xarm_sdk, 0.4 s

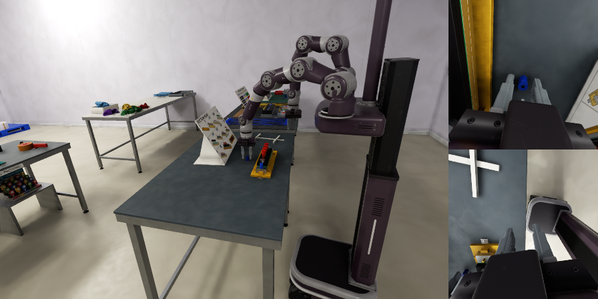R 318 -261 122, 0 0 -100, -94 -34 0, 34. L 512 39 26, 0 0 -100, 99 16 0, 34. Base. Camera 29 1193 569, 45 -82 -36, -89 -46 -7
right.set_servo_cartesian([318.3, -261.0, 122.3, -179.9, 0.0, -69.9])
right.set_gripper_position(307)
left.set_servo_cartesian([512.1, 38.9, 26.1, 180.0, 0.2, 99.4])
left.set_gripper_position(304)
base.move(0.0, 0.0, 0.0)

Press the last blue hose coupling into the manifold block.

right.set_servo_cartesian([318.3, -261.1, 122.2, -180.0, 0.0, -69.9])
left.set_servo_cartesian([512.2, 38.9, 17.8, 179.7, 0.3, 99.4])
base.move(0.1, 0.0, 0.0)
